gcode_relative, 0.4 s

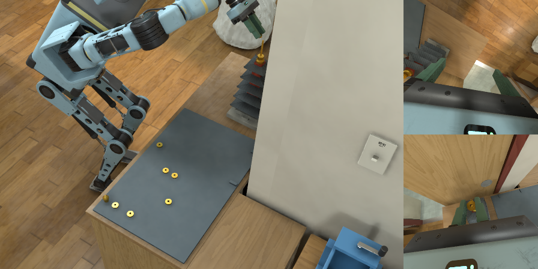R 677 -57 1141, 70 -23 -68, -31 -95 0, 20. L 566 162 1130, 0 0 -100, 0 100 0, 110. Base. Camera 854 -1401 2143, -17 64 -75, 96 29 2

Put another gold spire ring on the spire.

T1 G91 G1 X14.7 Y-4.8 Z-9.6 A0.0 B0.0 C0.0 S11.6
